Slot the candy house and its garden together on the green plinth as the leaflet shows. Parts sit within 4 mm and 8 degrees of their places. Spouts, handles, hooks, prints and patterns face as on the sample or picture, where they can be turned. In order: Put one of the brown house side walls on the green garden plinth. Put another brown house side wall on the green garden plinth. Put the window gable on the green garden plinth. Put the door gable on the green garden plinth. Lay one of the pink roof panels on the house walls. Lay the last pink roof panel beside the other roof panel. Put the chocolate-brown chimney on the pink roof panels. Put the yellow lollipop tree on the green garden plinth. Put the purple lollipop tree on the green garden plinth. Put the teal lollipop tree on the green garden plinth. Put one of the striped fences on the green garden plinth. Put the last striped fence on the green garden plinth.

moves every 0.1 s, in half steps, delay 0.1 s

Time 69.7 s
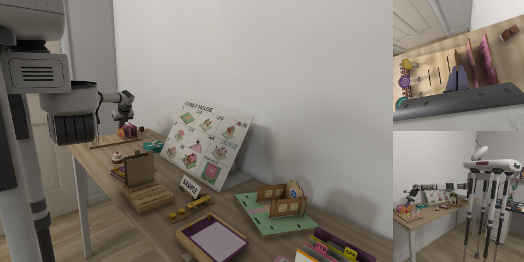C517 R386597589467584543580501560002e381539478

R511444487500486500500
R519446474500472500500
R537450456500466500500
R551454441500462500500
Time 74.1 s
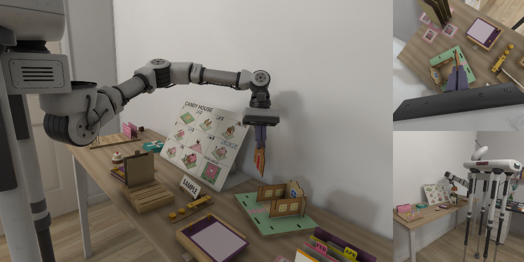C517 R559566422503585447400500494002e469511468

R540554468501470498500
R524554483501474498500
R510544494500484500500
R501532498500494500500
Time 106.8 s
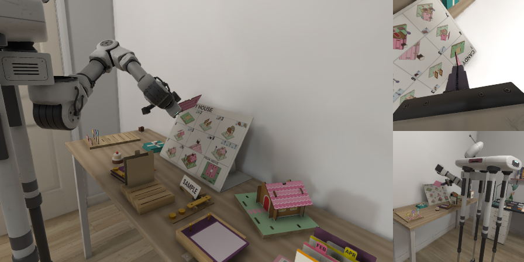C517 R486547488524538589441433545002e420493499

R571498414505526513500
R571502414505524513500
R574504414505524513500
R574508414505524513500
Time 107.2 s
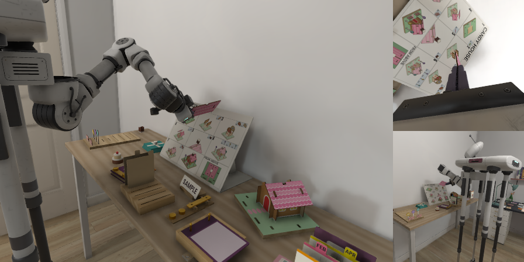C517 R501547469536538585458426552002e438493489

R573512415505522513500
R574516418505522513500
R576522422503522512500
R577528424504520511500
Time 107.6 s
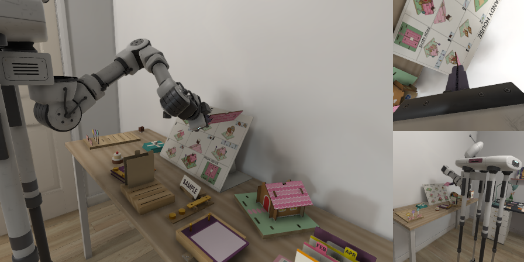C517 R518550451546540580474420554002e454495477

R575536428503518508500
R575544432502514505500
R576552441501508503500
R576562450
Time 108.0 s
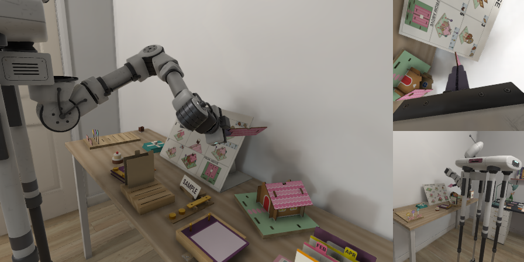C517 R534558436552541575485418555002e467503465

R573572460500502500500
R568580471e543554450
R560584487
R552586499
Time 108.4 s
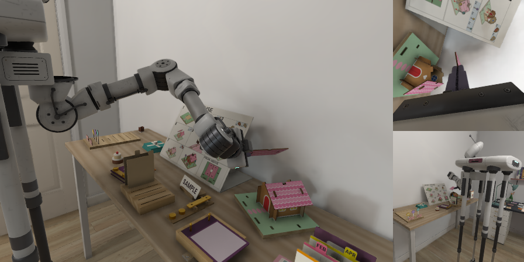C517 R550573428552541575486417555002e477515453

R541580507
R530568510
R518550504
R509534495
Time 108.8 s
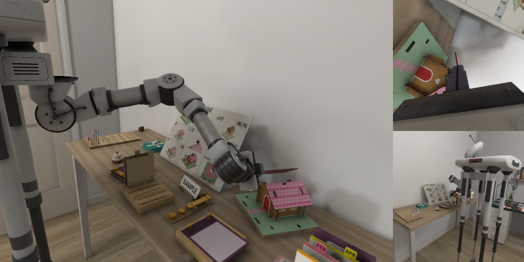C517 R558589429553541575486418555002e481526450

R503518495
R501508498
hold
R500502500
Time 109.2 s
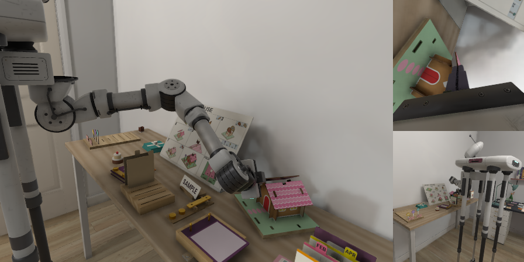C517 R559592428553541574486418555002e482528449

hold
R500500500
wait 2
R500502496
R499504493
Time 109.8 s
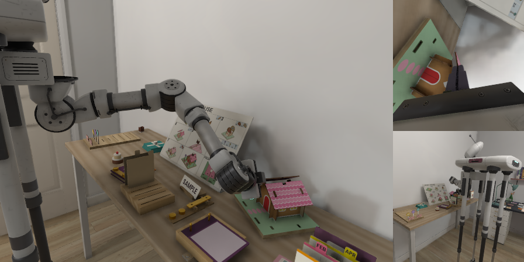C517 R559593428553541574486418555002e482528449

R499504493501500503500
R500504496500502504500
R502504496
R504504497499502502500
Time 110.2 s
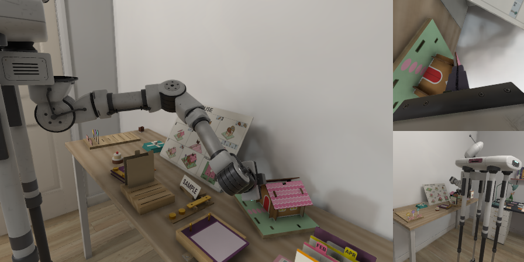C517 R559593427552542574487417555002e482528448

R505504498
R504504500498502504500
R503506499498504504500
R501508498498504504500
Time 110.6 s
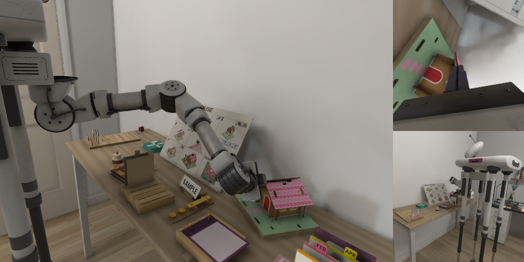C517 R559593427552542574488418555002e482528448

R500508496
R500508496
hold
hold
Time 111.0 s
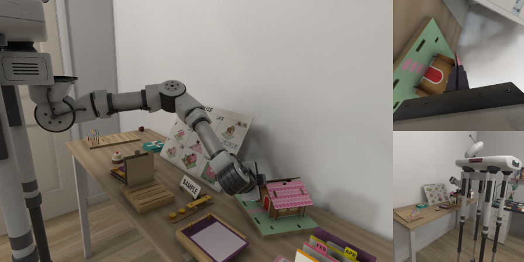C517 R559594427553542574488417555002e482529448

R499504497498500504500
R498502499498498504500
R498502499
R496504498
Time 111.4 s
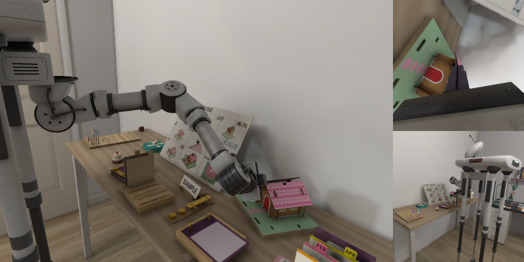C517 R559594427552542574488418555002e482529447

R496506498498502504500
R499508497499504506500
hold
R499510497496502507500
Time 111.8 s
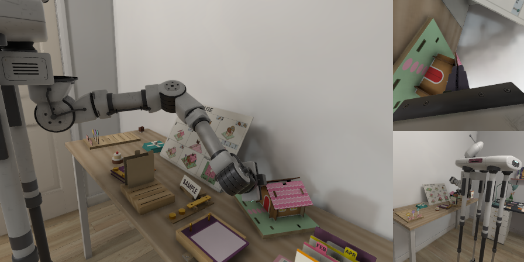C517 R559594427553542574489417555002e482528448

hold
hold
R501514494500496496500
R501520489501492489500
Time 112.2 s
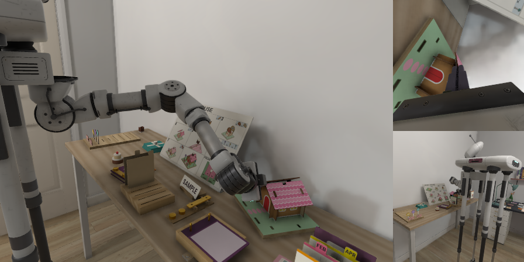C517 R559595426552541574487418555002e482529447

R499522488501494494500
R495518491498500504500
R495518493496504507500
R495520493496504509500
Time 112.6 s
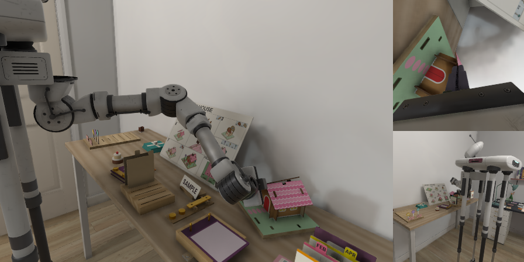C517 R559596426552538577481417553002e483532445

R496520494496504509500
R496520494495506511500
hold
hold
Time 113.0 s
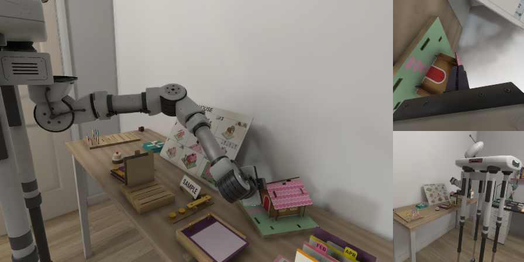C517 R559596426553539576483418554002e483531445

R495518491498498504500
R494518490499494497500
hold
R495520493496500507500
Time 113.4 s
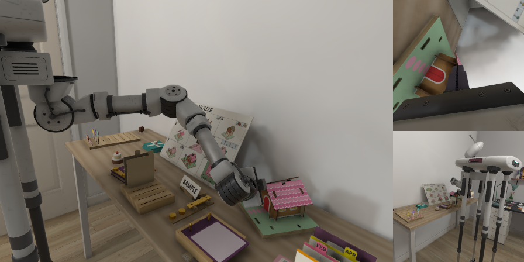C517 R559596425552536578478418552002e483532444

R495520493495504511500
R495520491495508515500
R495520491494508517500
R495520491495508515500
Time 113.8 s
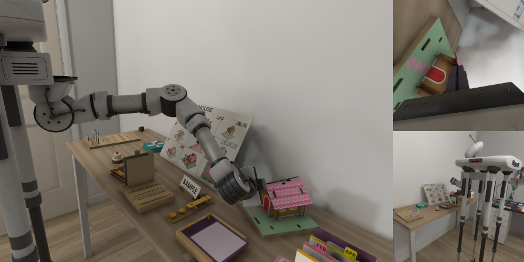C517 R559596425552539576483417554002e483531445

hold
hold
R495520491496500509500
R494520490495496511500
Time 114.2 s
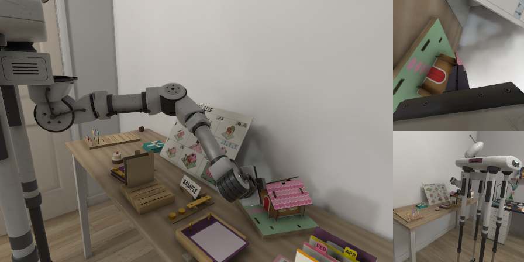C517 R559596425552540576485417554002e483531445

R494520490494498513500
R495520488494502513500
R496520489494504513500
R495518491496506513500
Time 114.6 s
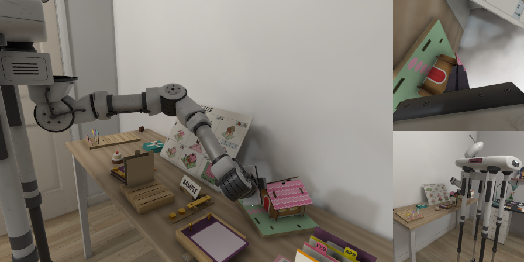C517 R559596425550542576486417555003e483531445

R495518491496506513500
hold
hold
R498514490495502511500
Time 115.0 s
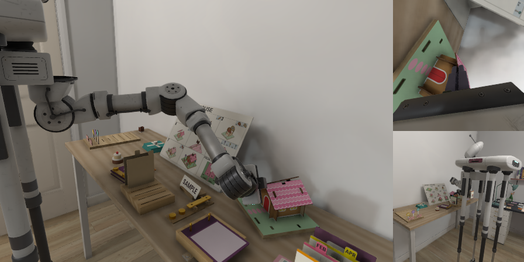C517 R559596425550543575489417555003e483531446

R498510490
R497506492495502511500
R499504493496500509500
R501504494496500507500
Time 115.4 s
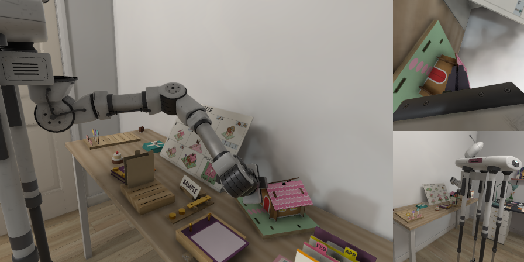C517 R559595425548546575491418556003e483530445

hold
hold
R500506496497504505500
hold
hold
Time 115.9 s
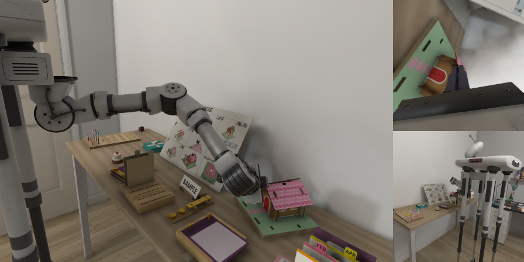C517 R559595425547547575492418556003e483530445

R500506496498506504500
R500508496496510505500
R502508496495512506500
R503508495496512507500
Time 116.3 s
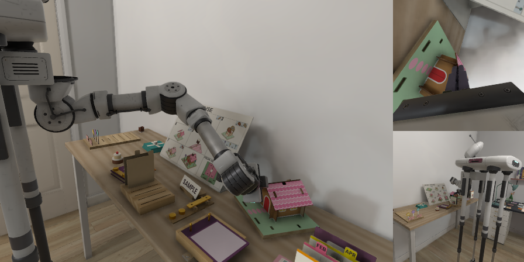C517 R559595425549547573494418557003e482529447

hold
hold
R503506495500504496514
R502504496502502487500
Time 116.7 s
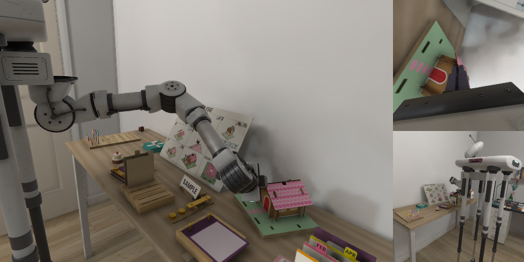C517 R559595425550548572496418557003e482529447

R503502499503500484500
R502498501503498484500
R501498503
hold
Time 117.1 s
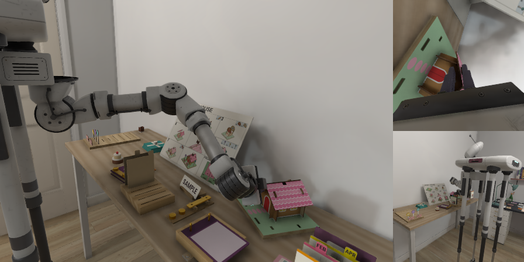C517 R559596425554540574486417555017e483530446

R500500500501500498500
hold
R500500500500500500500
R498498499500500500528
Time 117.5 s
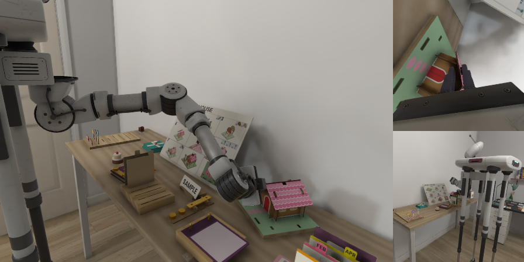C517 R559596425554539574486417554017e483530446

R485488481
R468478464
R455462478493494496500
R447452508486490493500
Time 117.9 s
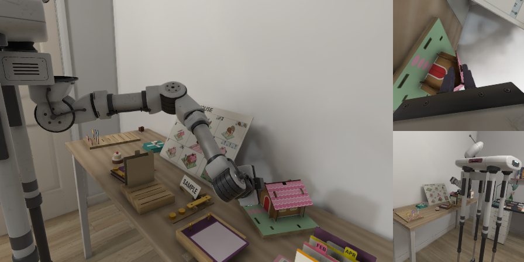C517 R555592420554539574485418555034e482527446

R440456546483488489500
R434470572483486489500
R432480585485486490500
R432484589485488490500
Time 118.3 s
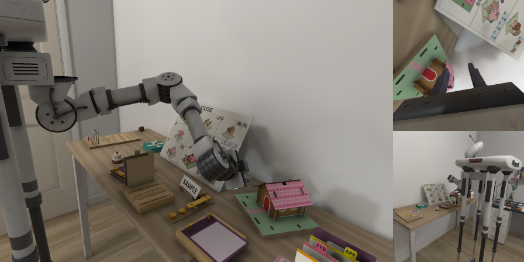C517 R541584431551545573474426563045e475520463

R431486591485488490500
R433490592486488493500
R434494590487488494500
R434496590487490494500
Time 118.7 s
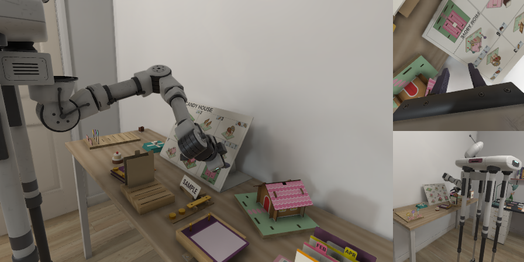C517 R526581450548549572464435568045e461515482

R434496590488490492500e414478576
R435496591488490492500e406476570
R436496589488490492500e399480564
R435498588487490494500e390482560
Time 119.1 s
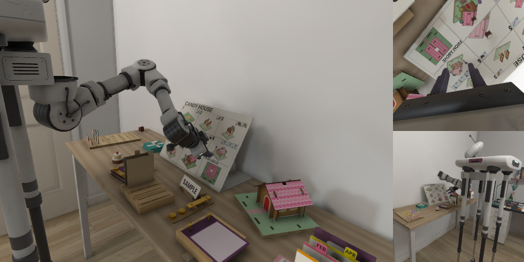C517 R512581469546553571456444570045e440510498

R435500588487492494500e382508560
R436500589488492492500e370526561
R436500589490492493500e366518546
R436500589490492493500e364502527
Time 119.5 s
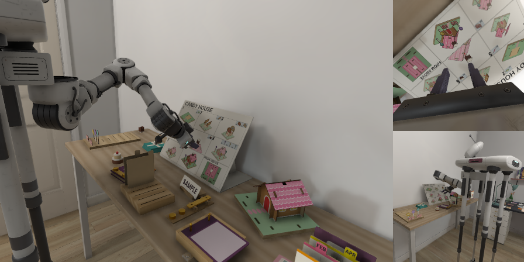C517 R497581488545557569449453572045e412513510

R436500589490492493500e365496512
R438502590490492493500e365496503
R438504590490492493500e363520498
R436504589489492495500e361544492
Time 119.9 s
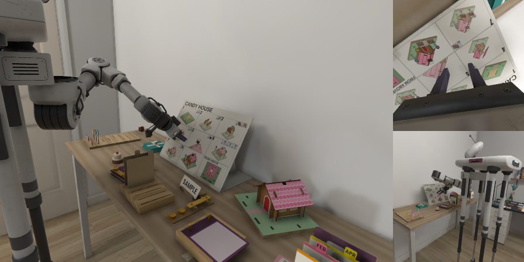C517 R483581507544560567443462572045e383514511

R435504591489492495500e372534480
R437504592490492493500e386514469
R438506590490492493500e402508463
R436506589490492493500e413504460
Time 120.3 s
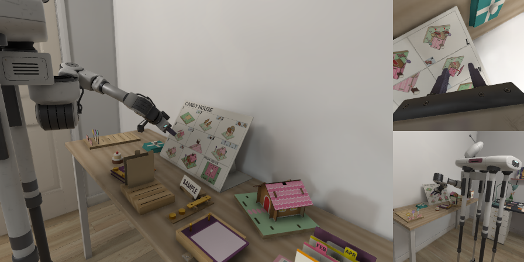C517 R469582526543563564437470572045e358519505

R436506589490492493500e426502459
R438508590491494496500e440500464
R438508590491494496500e451500467
R438510590489494495500e460496472
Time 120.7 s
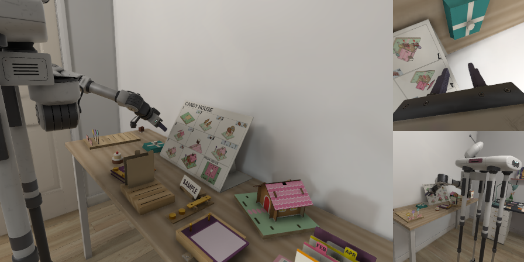C517 R455584545543566562432478570045e344519497

R438510590490492493500e471494477
R438510590492492494500e482490482
R438512590491494496500
R439512588491494496500
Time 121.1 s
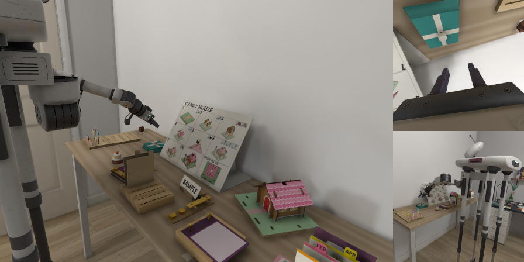C517 R441586565543568559427487568045e340517493

R439514588491494496500
R439516588491494496500e510496507
R440516591494494495500e510508512
R440518591494494495500e506536516
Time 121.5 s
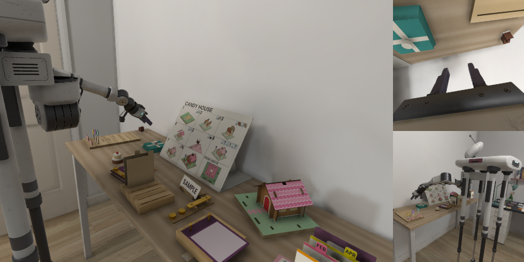C517 R428589584543570557424494565045e341517494

R441520589493494496500e502560519
R441520589495496497500
R443524590
R445528589
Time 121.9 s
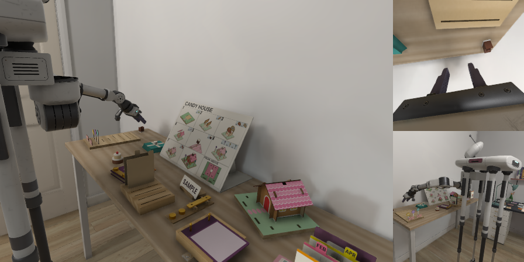C517 R414593603543572555422499562045e343532499

R449532582
R458536573
R472540557
R485542539
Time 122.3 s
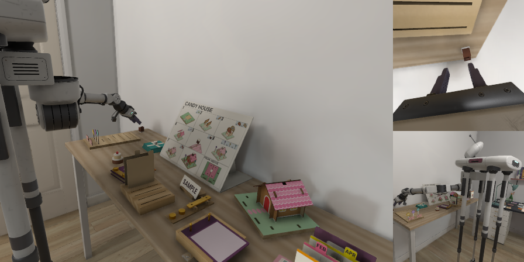C517 R404600620543572555422499562045e351546505

R498534526
R506522516
R507510508
hold
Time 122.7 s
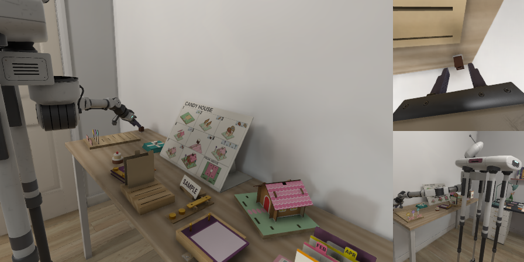C517 R404606625543571555422499562045e356550507

hold
hold
R509514513
R517530524
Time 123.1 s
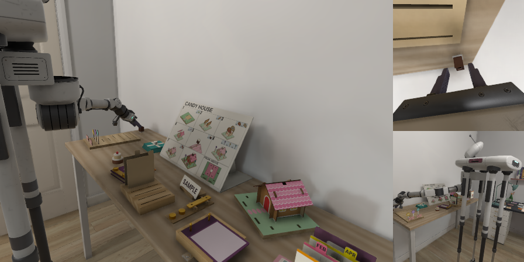C517 R404607626543571555422498562045e358551508

R523536527
R517530524
R509516513
hold
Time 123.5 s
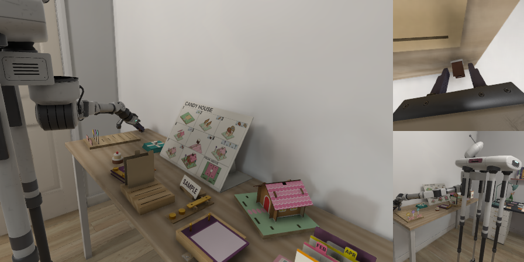C517 R408613631543571555422499563045e369556511

R499500502
hold
hold
hold
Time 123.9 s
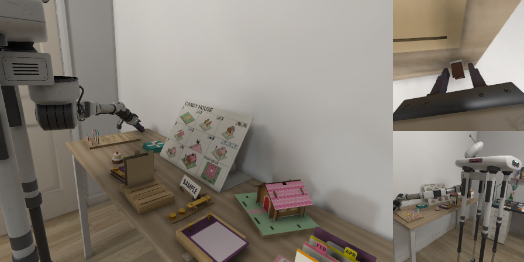C517 R408613631543571555422499562045e369556511

hold
R500500500500500500460
R500500500500500500460
R500500500500500500460
R500500500500500500463
hold
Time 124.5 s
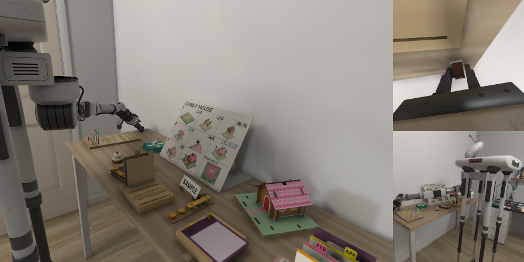C517 R408613631543571555422498562023e369556511

hold
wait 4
R501478498
R502456496499500502500
R503452486498506513500
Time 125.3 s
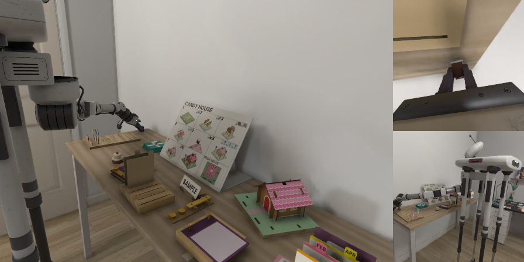C517 R408610631543571555422498562022e367553511

R507460472496514522500
R513464455495518529500
R517464444494518530500
R519464434494518530500
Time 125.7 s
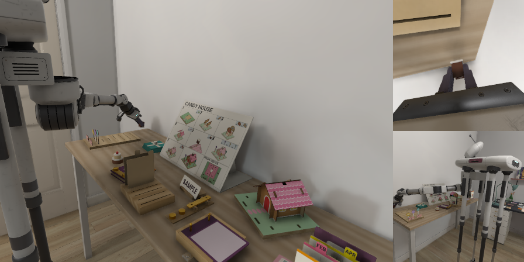C517 R410602624535580550429487570022e362541510

R522466428493520532500
R522468424491520531500
R523466420492518530500
R524466418494518530500
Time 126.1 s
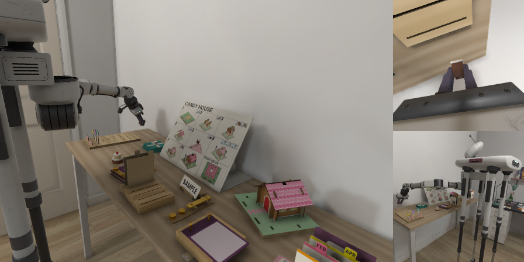C517 R415595608522588541444477579022e358525507

R528466416493520532500
R530466412493520532500
R529468409494520530500e505458489
R530468408492518530500e499482493
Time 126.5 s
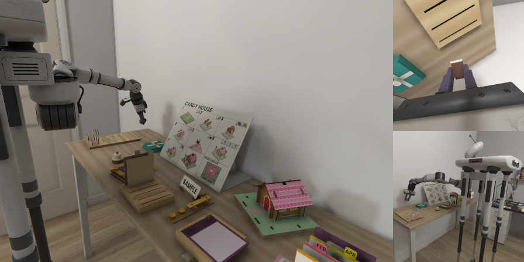C517 R421587590505593536462469587022e359512504

R531470409493516528500e501496498
R531474415494516526500e503506504
R526480428495512520500e502512505
R517490457497506512500e502512505
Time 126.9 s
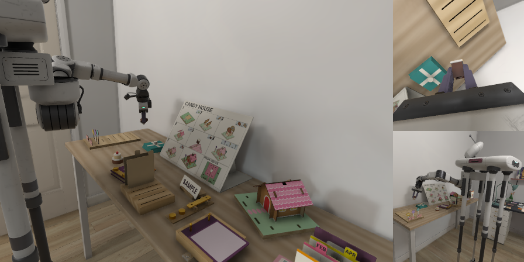C517 R427582571491594532480467592022e359512504

hold
hold
hold
R500498500
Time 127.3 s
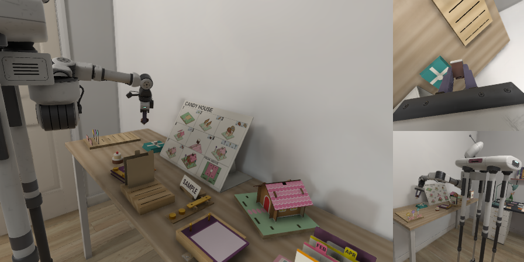C517 R429581567488594531482468593022e360513504

hold
B500498500
B502492500
B503485500
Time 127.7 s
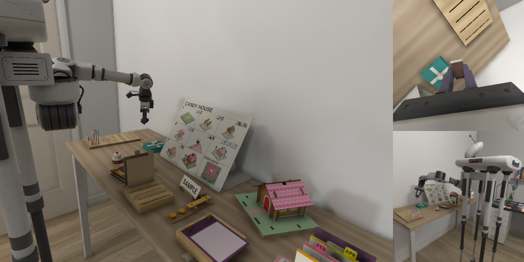C517 R429581567488594531482468593022e360513503

B505477500
B506471500
B507466500
B507463500
